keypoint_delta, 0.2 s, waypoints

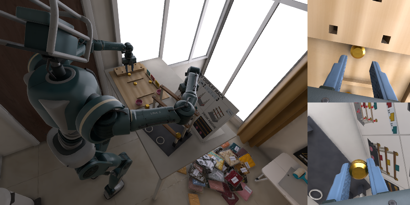R 258 703 682, 0 100 0, 95 0 31, 28. L -148 798 1075, 0 100 -1, 90 0 44, 39. Base. Camera 869, 6 74 67, 100 -8 0

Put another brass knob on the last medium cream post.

R500500501525501507476501491 L499502504499500500500500499 B500500500
